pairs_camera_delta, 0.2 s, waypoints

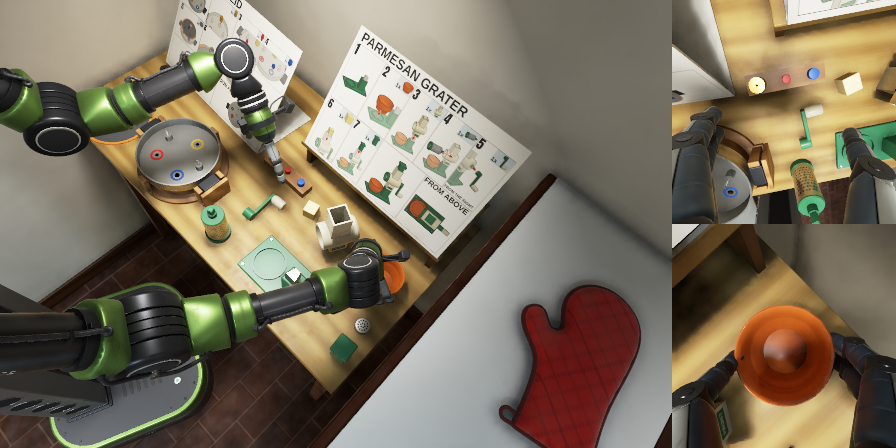R 104 117 972, 33 36 88, 14 90 -42, 89, tips 0 -53 146, 12 54 147, -12 53 147. L -161 -163 989, -1 45 89, 51 77 -39, 126, tips 0 75 145, 12 -74 147, -12 -74 147. Camera 961, 10 -43 -90

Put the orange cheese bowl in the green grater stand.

R: position x=+1 y=-9 z=-19 grip=-15 thumb thumb_x=+0 thumb_y=+16 thumb_z=+0 index index_x=+0 index_y=-14 index_z=+0 middle middle_x=+0 middle_y=-14 middle_z=+0 | L: position x=+0 y=+0 z=+0
